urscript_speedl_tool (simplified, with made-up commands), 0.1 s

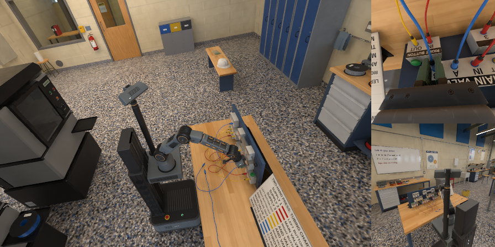R 240 1165 816, 40 92 4, -10 0 99, 12. Base. Camera 1327, -10 65 75, 99 15 0

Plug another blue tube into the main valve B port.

speedl(in_tool([-0.037, 0.001, 0.016, 0.00, 0.00, 0.00]), a=5)
rq_move(255)
set_base([0.000, 0.000, 0.00])
